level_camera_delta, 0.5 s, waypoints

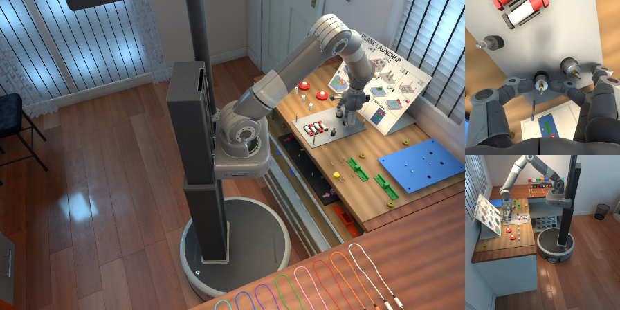R 470 1115 1152, 0 100 3, 13 -3 99, 24, tips 0 -27 158, 30 99 175, 0 21 160, -30 108 171. Base. Camera 1955, -4 76 65, 100 5 0

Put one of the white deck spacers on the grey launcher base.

R459445555500503499511t500496500i500522485m500507500r500512491
